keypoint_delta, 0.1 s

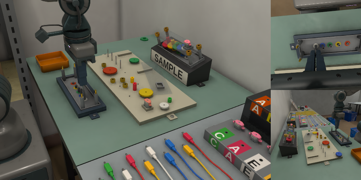R -144 379 658, 0 100 0, -48 0 88, 2. Camera 1275, 1 53 85, 100 -1 0

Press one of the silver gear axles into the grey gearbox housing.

R500515500498500504502500496
